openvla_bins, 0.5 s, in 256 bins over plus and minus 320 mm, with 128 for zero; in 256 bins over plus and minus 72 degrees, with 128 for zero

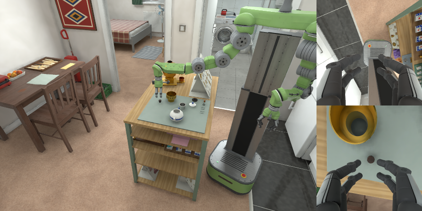R 7 -93 1587, 3 81 58, -6 58 -81, 36, tips 18 -26 147, 18 26 146, -18 26 146, -18 -25 146. L 729 143 1252, 2 81 58, -78 -35 51, 40, tips 18 28 146, 18 -28 146, -18 -28 146, -18 28 146. Base. Camera 1794, -2 -81 -58

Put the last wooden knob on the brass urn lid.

125 134 129 128 128 127 73 128 128 128 128 128 128 128 128 128 128 128 128 128 128 128 128 128 128 81 128 128 128 128 128 128 128 128 128 128 128 128 128 128 128
